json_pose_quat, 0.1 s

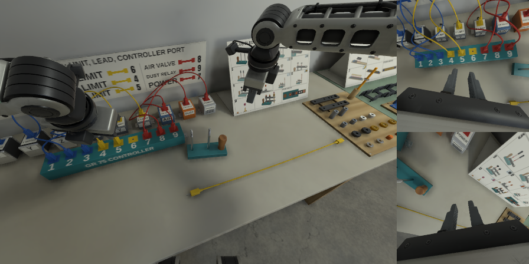R 542 -169 196, 27 -12 -96, 87 -40 29, 26. L 383 239 193, 41 20 -89, 4 -98 -20, 26. Base. Head 0 48. Camera 119 0 494, 67 0 -74, 0 -100 0
{"right": {"position": [0.542, -0.169, 0.196], "rotation": [0.122, 0.834, 0.532, 0.083], "gripper": 0.026}, "left": {"position": [0.383, 0.239, 0.193], "rotation": [0.105, -0.972, 0.004, -0.211], "gripper": 0.026}, "base": [0.000, 0.000, 0.000], "head": [-0.001, 0.839]}

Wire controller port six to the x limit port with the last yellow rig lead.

{"right": {"position": [0.532, -0.239, 0.197], "rotation": [0.173, 0.788, 0.590, 0.015]}, "left": {"position": [0.372, 0.196, 0.198], "rotation": [0.130, -0.978, 0.099, -0.129]}}
